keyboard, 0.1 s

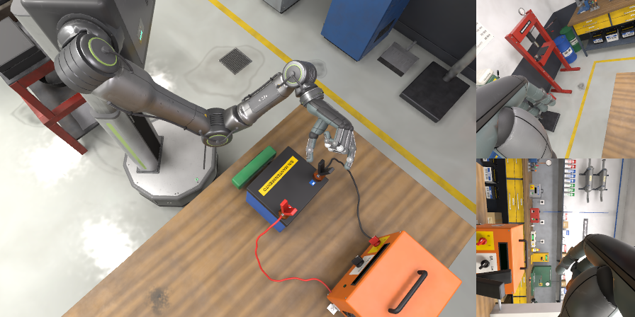R 250 757 296, -14 48 -86, 89 -32 -32, 55, tips 18 6 148, 18 106 149, 7 52 89, -12 48 79, -25 46 71. L 273 356 573, 0 100 0, -100 0 2, 114, tips 18 13 147, 25 -124 148, 5 -124 149, -15 -125 145, -33 -123 122. Camera 2006, 0 93 37, 100 0 0

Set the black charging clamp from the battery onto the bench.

R> d5 f8 w5 i2 e3
